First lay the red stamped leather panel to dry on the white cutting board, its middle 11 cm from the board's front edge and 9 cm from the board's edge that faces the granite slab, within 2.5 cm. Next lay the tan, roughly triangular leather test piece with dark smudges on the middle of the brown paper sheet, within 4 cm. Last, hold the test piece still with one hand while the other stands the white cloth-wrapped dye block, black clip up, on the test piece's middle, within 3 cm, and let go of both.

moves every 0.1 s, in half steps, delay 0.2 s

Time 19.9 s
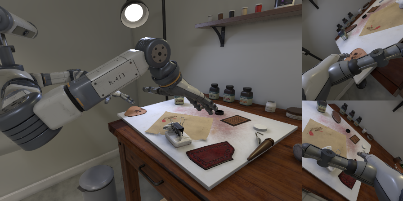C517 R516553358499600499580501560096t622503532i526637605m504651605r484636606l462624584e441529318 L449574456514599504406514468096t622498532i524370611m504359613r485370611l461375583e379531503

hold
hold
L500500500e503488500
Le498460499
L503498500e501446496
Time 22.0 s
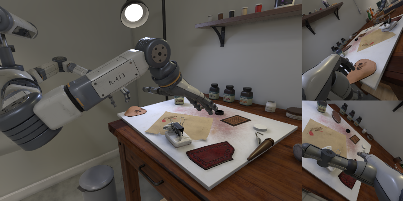C517 R516553358499600499580501560096t622503532i526637605m504651605r484636606l462624584e441529318 L453568467536592484408538513054t515493624i521425625m504423625r487423621l473419609e355514510

L512498524495530481500t500489499i500507499m500505499e525460481
L509498525496532482500t500496500i501500500m500501500e525492491
L506504525495532484500t500495500i500499500e523516500
L508506526494532485500t500499500e529530502
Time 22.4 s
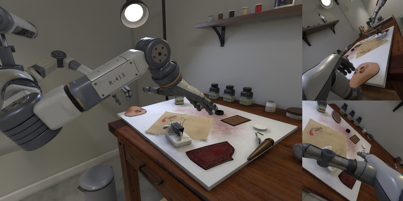C517 R516553358499600499580501560096t622503532i526637605m504651605r484636606l462624584e441529318 L455568472543586471420551532041t515484624i521429625m504427625r488425621l473423609e360507506

L509508525493532482500m500499500e536536500
L511510526493532482500e544542496
L511514526495532484500
L511520521495532484500
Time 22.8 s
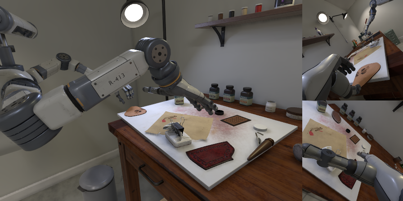C517 R516553358499600499580501560096t622503532i526637605m504651605r484636606l462624584e441529318 L457569477544578456437562547040t515481624i521426625m504426625r488425621l473423609e367514506

L509526517495530484500
L505536509496520489500
L504540501499508494500
R500500500 L507536490
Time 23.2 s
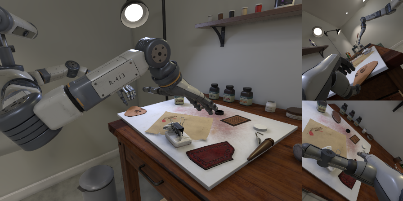C517 R516553358499600499580501560096t622503532i526637605m504651605r484636606l462624584e441529318 L459574481541571444457570557040t515481624i521426625m504426625r488425621l473423609e378528503

L512524481500500500500
L517512475
L520504470
L519500472
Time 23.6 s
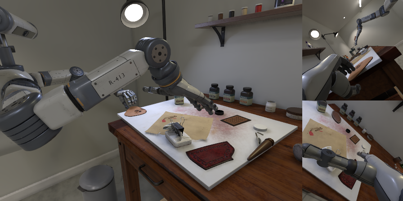C517 R516553358499600499580501560096t622503532i526637605m504651605r484636606l462624584e441529318 L461581478541571442459571558040t515481624i521426625m504426625r488425621l473423609e381533501

L517500475
L508498486
hold
L500500500
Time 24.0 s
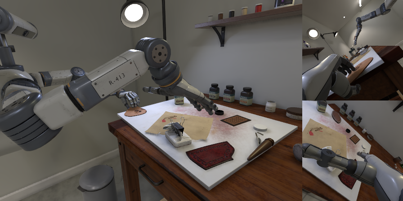C517 R516553358499600499580501560096t622503532i526637605m504651605r484636606l462624584e442529319 L465581472541571442459571558040t515481624i521426625m504426625r488425621l473423609e383532499

hold
Rt496493516i497483512m500478515r503474514l504492509 Lt500496500i500504500m500505500r500505500l500505500
Rt480485548i495463521m500451521r504466515l510477520
Rt455483570i496466518m500455517l509479518 L499500502500502500500t500496500i500504500m500505500r500505500l500505500
Rt427491570r501487503 Lt500497500i500504500m500505500r500505500l500505500
